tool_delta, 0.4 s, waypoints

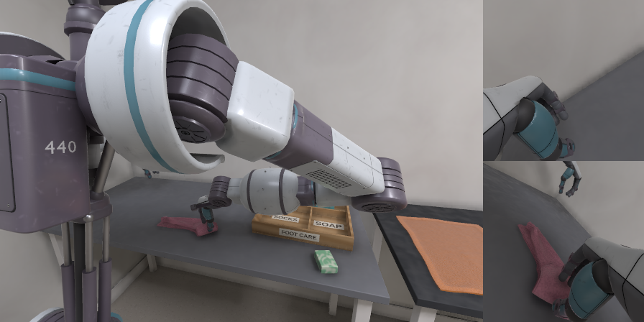R -161 512 810, -6 99 15, -43 -16 89, 35, tips 22 31 153, 30 86 155, 6 86 155. L -526 419 1204, 4 99 14, -30 14 -94, 38, tips 22 -29 153, 30 -87 155, 6 -87 154. Base. Camera 558, -1 29 96, 100 4 0

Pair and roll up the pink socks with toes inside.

R500499526499500500489t500505500i500493500m500494500 L500500500500500500501t500500500m500500501 B500500500
